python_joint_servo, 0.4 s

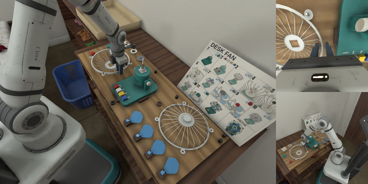R joints 0 31 115 0 34 22, 537 5 60, 0 0 -100, -37 -93 0, 22. Torso joints 475. Base. Camera 54 -438 674, 53 34 -78, 57 -82 3
arm.servo_j([-0.008, 0.541, 2.005, 0.009, 0.597, 0.384])
arm.gripper.move(0.022)
torso.move(0.475)
base.move(0.000, 0.000, 0.000)

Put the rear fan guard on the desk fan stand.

arm.gripper.move(0.000)
base.move(0.000, 0.000, -0.001)
